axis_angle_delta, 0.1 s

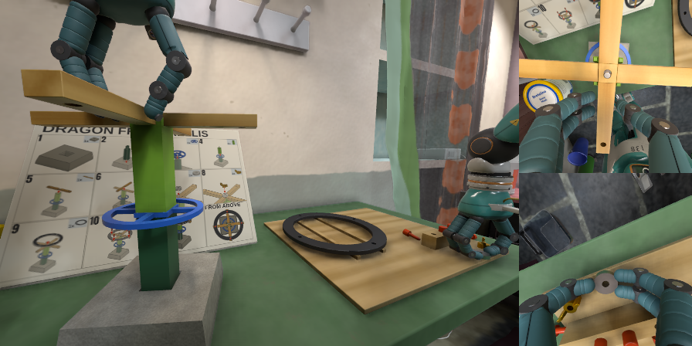R 175 -671 8, 0 -1 -100, 62 78 -1, 23, tips 0 -22 129, 12 19 130, -12 19 130. L 425 -90 280, 1 2 -100, -59 -80 -3, 28, tips 0 23 145, 12 -22 147, -12 -22 146. Base. Head -40 6. Camera 178 -59 229, 76 -64 -10, -64 -76 0

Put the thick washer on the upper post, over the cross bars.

right position: 0.0 0.0 0.0; gripper: 0.8; thumb: 0.0 0.4 -0.1; index: 0.0 -0.4 -0.1; middle: 0.0 -0.5 -0.1
left gripper: 2.8; thumb: 0.0 0.0 0.0; index: 0.0 0.1 0.0; middle: 0.0 0.1 0.0
base: 0.0 0.0 0.0
